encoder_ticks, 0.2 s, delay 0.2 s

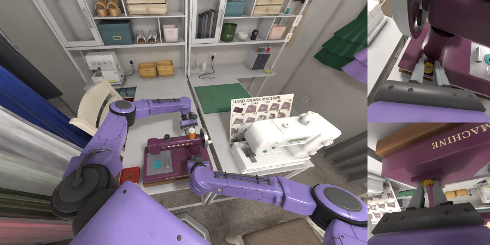R joints 78 7 72 112 -3 88 -114, 403 139 122, 63 36 -69, -51 86 -1, 25. L joints 83 45 74 69 -11 -105 98, 494 215 122, -47 -54 -70, -76 65 2, 25. Torso joints 764. Base. Camera 120 43 719, 58 35 -74, 52 -85 0
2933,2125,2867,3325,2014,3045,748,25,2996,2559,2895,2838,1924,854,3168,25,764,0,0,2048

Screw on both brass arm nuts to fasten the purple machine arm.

2942,1843,2856,3037,1992,3515,908,0,2995,2308,2864,2614,2001,424,3010,0,765,0,0,2048
